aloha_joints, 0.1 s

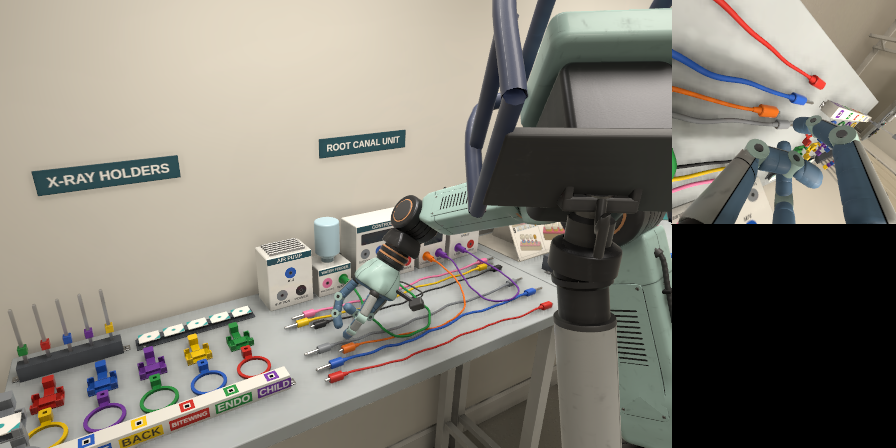R joints -10 1 100 38 63 -96, 447 221 53, 1 60 -80, 2 80 60, 31, tips 0 29 102, 18 10 147, -18 10 146. Torso joints 20. Base. Camera -197 583 553, 83 -44 -36, -47 -88 -2
[-0.181, 0.016, 1.745, 0.671, 1.100, -1.672, 0.22, 0.000, 0.029, 0.102, 0.018, 0.010, 0.147, -0.018, 0.010, 0.146, 0.020, 0.000, 0.000, 0.000]

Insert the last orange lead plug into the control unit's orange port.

[-0.175, 0.017, 1.750, 0.674, 1.102, -1.684, 0.21, 0.000, 0.029, 0.102, 0.018, 0.009, 0.147, -0.018, 0.010, 0.147, 0.020, 0.000, 0.000, 0.000]
